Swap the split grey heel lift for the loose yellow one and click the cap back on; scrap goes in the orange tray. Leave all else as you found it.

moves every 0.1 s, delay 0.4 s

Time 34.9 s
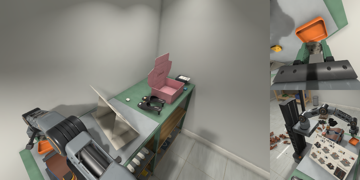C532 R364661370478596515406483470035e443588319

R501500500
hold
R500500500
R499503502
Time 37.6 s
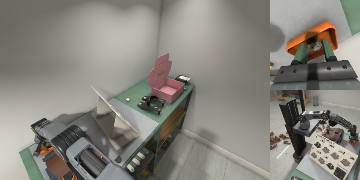C532 R362678375477596515406482472043e440601323

R527485517496524496500
R534501522495531495500
R535507523495532496500
R536508524495533497500
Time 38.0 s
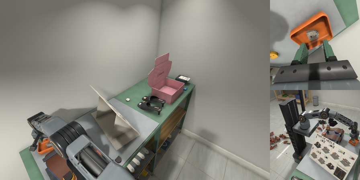C532 R363666376478596517404482477043e441596322

R536508523494533497500
R535508523493533497500
R534507523493532498500
R534507522494531500500
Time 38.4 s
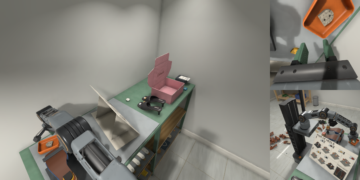C532 R380666387493599515405489529043e446593327

R533507520494531501500
R528506517495526501500
R519505513496519500500
R511503508498511500500
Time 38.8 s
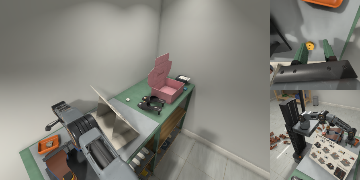C532 R395669396500600506430496571043e452597334

R505501503499504500500
hold
hold
hold
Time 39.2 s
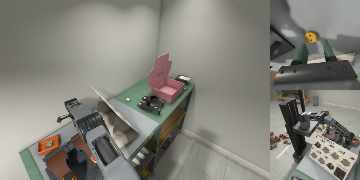C532 R404672402501600500454500589043e456599339

R498506494500500500506
R497513489
R498517490
R499518494
R500517497
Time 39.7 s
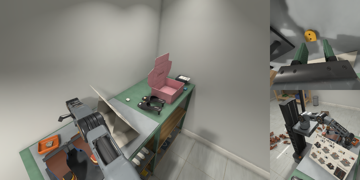C532 R404672402500600500455500589043e456598338

R500513499
R500507500
hold
hold
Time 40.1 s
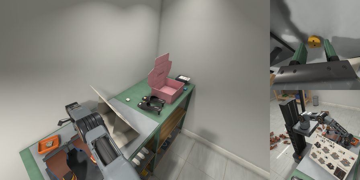C532 R404678399501600500455500589049e455599338

R500500500
R500500500500500501460
R500500500500500500460
R500500500500500500460
hold
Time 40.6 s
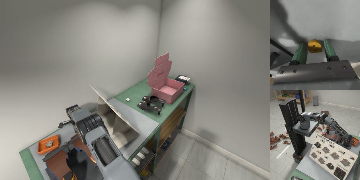C532 R403682398500600500455500589049e454600338

R500500500500500500460
R501500500500500500465
R500498500
R500490501
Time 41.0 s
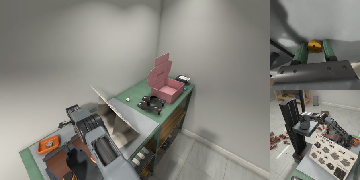C532 R403682398500600500455500589035e454600338

R500479500
R500465500
R501454499500499500500
R504450495500495500500
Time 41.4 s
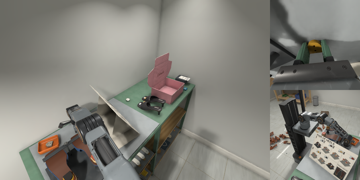C532 R403680398500600500455500589034e455599338

R509451489500489500500
R517459479500480500500
R524469470500472499500
R528480466500468499500
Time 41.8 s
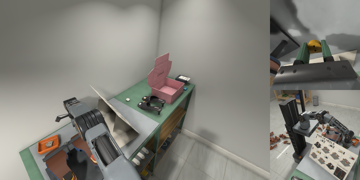C532 R404665398500600500453500588034e456593336

R529489465499466500500
R529493465499465500500
R528493466499466500500
R528493465500466499500
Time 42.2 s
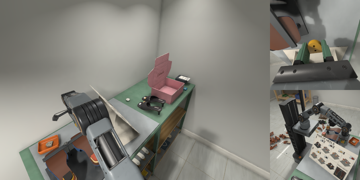C532 R413648386500600501423499564034e465569325

R529494465500465499500
R528494465499466500500
R528494465499466500500
R528493466500466500500
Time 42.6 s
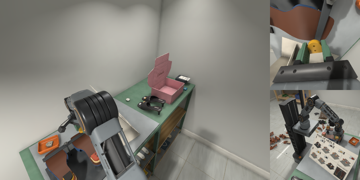C532 R426645371500600501402500517034e475556313

R529493466500465499500
R528494466499467499500
R525495469499469500500
R519495476500475500500
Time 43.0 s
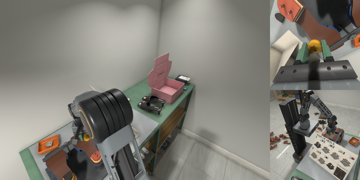C532 R438642356499600501406500467034e485548300

R513497484500484500500
R506499492499492499500
R502500498
hold
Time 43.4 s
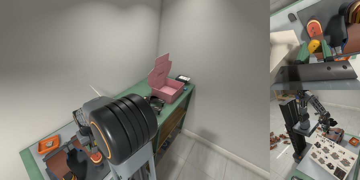C532 R448639343499600501429500429034e495544289

hold
R500509500
R499517500499500499500
R499519500499500498500
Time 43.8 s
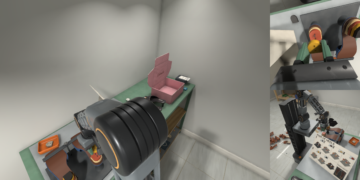C532 R450639341500600500434500424034e497543287

R500516500
R500513499
R500512500
R500511500
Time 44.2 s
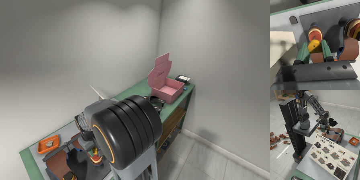C532 R450645341502600499434500425034e494544290

R500510500
hold
R500502500
hold
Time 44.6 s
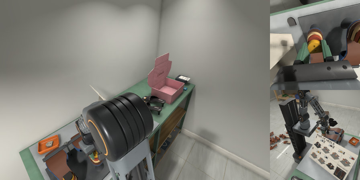C532 R450650341502600499434501424034e491545293

hold
R500500500500500500500
hold
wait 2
R500500500500500500518
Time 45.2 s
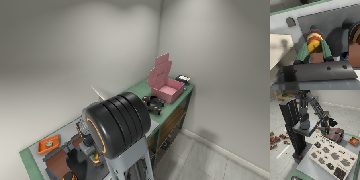C532 R450651341502600499434501425034e491545294

hold
hold
hold
hold
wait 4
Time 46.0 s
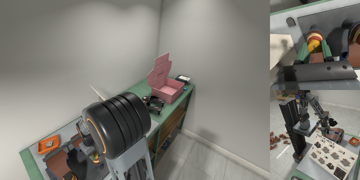C532 R450651341502600499434501424034e491545294

hold
R500497500
R500489500499500500500
R501479501499498500500
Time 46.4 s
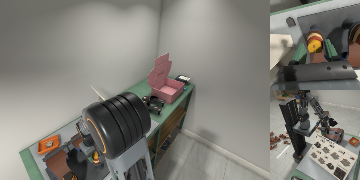C532 R450651341502600499434501424052e491545294

R503467502500494500500
R507467503500488500500
R513484504500478500500
R517501507500470501500
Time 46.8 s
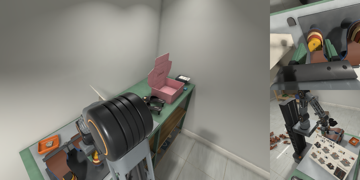C532 R450647341502600499435500424052e493544291

R518508508500468501500
R518510507500468500500
R518510507500467500500
R518509507500467501500
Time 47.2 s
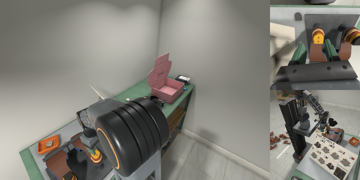C532 R454639343502600499456500410052e497543287

R518509507500468501500
R518510507500467500500
R518512507500467500500
R517518506500468501500
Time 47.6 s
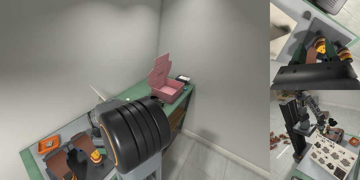C532 R462643346501600500503500400052e498543287

R516529506500470501500
R514539506500475500500
R509544504500484500500
R505541501501491500500
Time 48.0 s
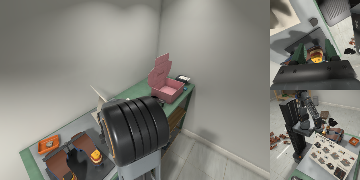C532 R471649349500600500555500416052e498544291

R502531500
R501519500
R500508500
R500502500
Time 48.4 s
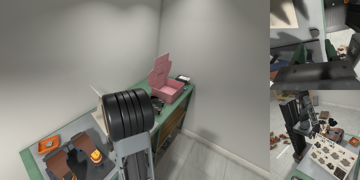C532 R475667351500600499575500434052e493548305

hold
hold
R500506500
R499512500
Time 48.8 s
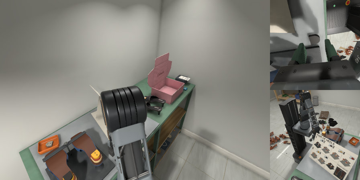C532 R475672351500600500576500435052e492550310

R499517500500499499500
R500518500
R500516500
R500512500
R500506500
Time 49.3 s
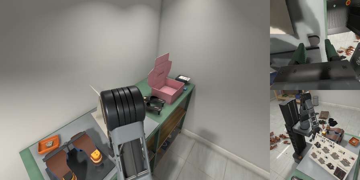C532 R475675351500600500576500435052e490552314

R500502500
hold
hold
R500500500500500500460
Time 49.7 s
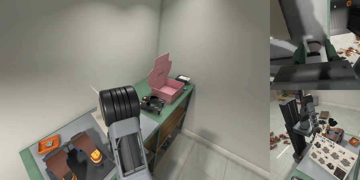C532 R475682351501600500576499435052e488555318

R500500500500500500460
R500500500500500500460
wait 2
R500499500500500500460
R500500500500500500462
hold
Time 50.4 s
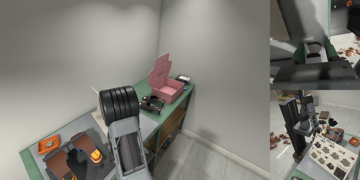C532 R475682351500600500576500435046e488555318

R500499500
R500491500
R500481500
R500469499
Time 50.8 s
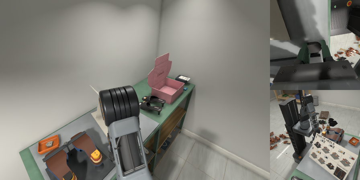C532 R475682351500600500576500435032e488555318

R500459500
R500453500
R499451500
R492452497
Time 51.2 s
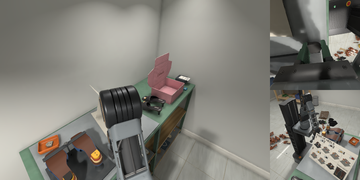C532 R475674351500600500576500435032e491550311

R484456494
R472465489
R463474485
R459481484
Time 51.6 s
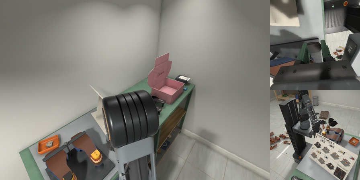C532 R474653350500600500576500435032e497544293

R462484485
R470488489
R479492492
R489497496
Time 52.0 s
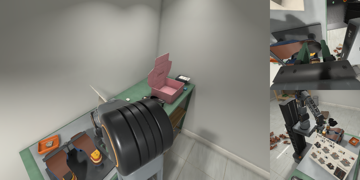C532 R460641345501600501576500435032e499543286

hold
hold
R500500500
R500501500
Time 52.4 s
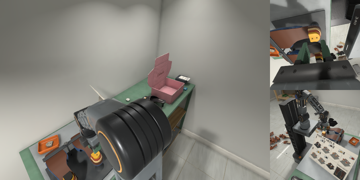C532 R450637341501600500576500435032e498543286

R500507500
R500515500
R500520500
R501521500500501500500
R501516500
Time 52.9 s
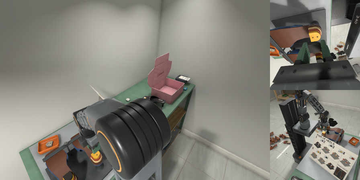C532 R450638341500600500576500435032e497543286

R500511500
R500509500
R500508500
R500508500
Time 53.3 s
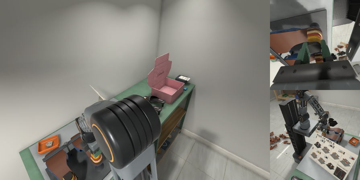C532 R450646341501600500576499435032e495544289

R500511500
hold
hold
R500508500
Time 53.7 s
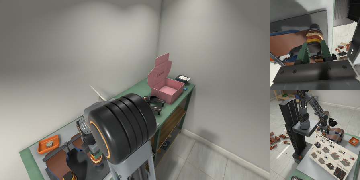C532 R450648341500600500576500434032e493544292

R500504500
R500501500
R500498500
hold
hold
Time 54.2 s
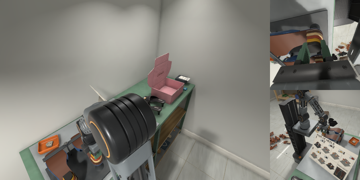C532 R450648341500600500576500434032e493544291

R500500500500500500500
hold
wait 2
R500500500500500500528
hold
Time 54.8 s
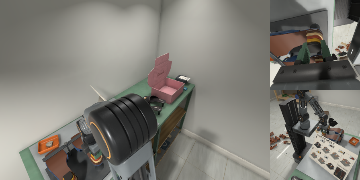C532 R450648341500600500576500434032e493544291

hold
hold
hold
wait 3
R500499500
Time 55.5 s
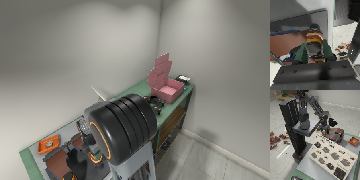C532 R450648341500600501576500434044e493544291

R500492500499500500500
R500483500
R501472499
R503464496
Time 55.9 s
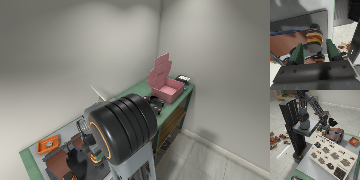C532 R450648341500600500576500434060e493544291

R511465487
R521472476
R526480470
R526486470
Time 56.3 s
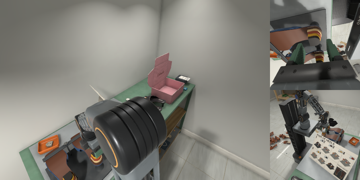C532 R451637340500600500575500434060e499543285

R521491476
R515494483
R508497490
hold
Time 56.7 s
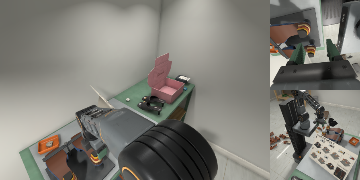C532 R461627329499600500575501434060e512544269

hold
hold
hold
hold
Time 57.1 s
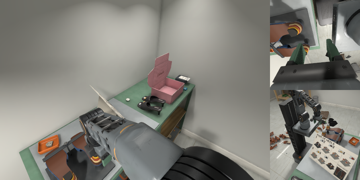C532 R465625324500600500575500434060e517546263

hold
hold
hold
hold
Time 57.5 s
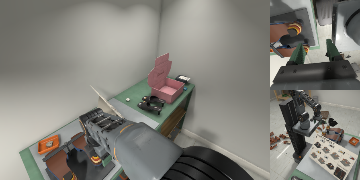C532 R465625324500600500575500434060e517546263

hold
hold
hold
hold
